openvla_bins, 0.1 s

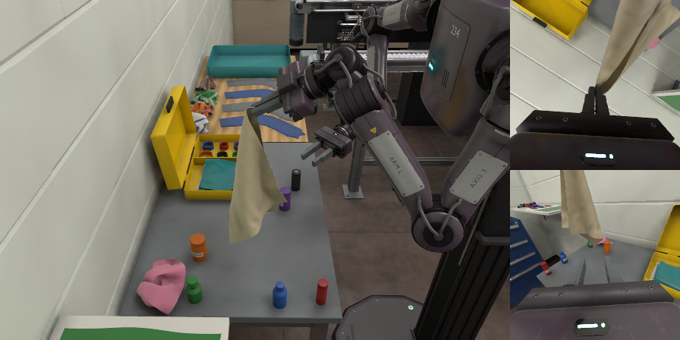R 163 -33 1199, -76 54 -36, -62 -45 64, 35. L 6 -132 886, -81 32 49, 8 89 -45, 2. Base. Camera 905, -2 -81 -59

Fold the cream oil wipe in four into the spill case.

128 128 128 128 128 128 81 128 128 128 128 128 128 2 128 128 128
